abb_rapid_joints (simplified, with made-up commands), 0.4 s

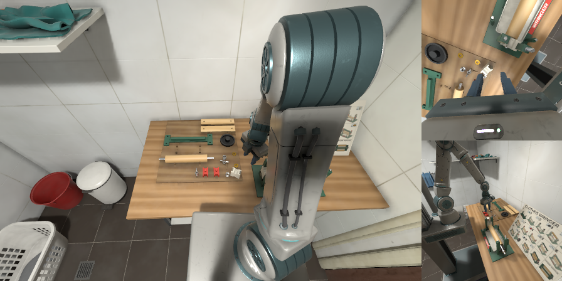R joints -27 15 -30 138 16 29 44, 389 -5 961, 1 0 -100, -87 -50 -1, 40. Torso joints 562. Base. Camera -1 152 1567, 62 1 -78, 2 -100 0
MoveAbsJ [-26.7,15.5,-30.3,137.7,15.8,29.4,43.7], v10, fine, tool0;
g_MoveTo 39.6;
Set_torso [562.0];
Set_base [0.0,0.0,0.0];

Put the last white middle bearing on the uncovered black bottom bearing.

MoveAbsJ [-29.6,21.5,-31.5,137.9,26.9,25.7,54.1], v100, fine, tool0;
